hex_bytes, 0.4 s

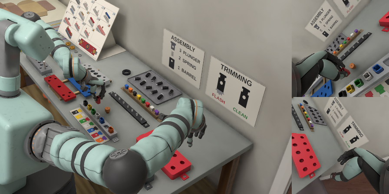R 172 741 780, 0 100 0, 56 0 83, 37, tips 13 14 105, 18 65 105, 3 64 106. L -176 843 1125, 0 100 0, -76 0 -65, 10, tips 12 -28 105, 18 -50 105, 3 -50 106. Base. Camera 934, 2 60 80, 100 -3 0

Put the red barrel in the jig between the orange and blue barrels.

80080080080080080088D800800800800800800800800800C1194A82A7F28008D9FFF800800800800800800800800800800800800
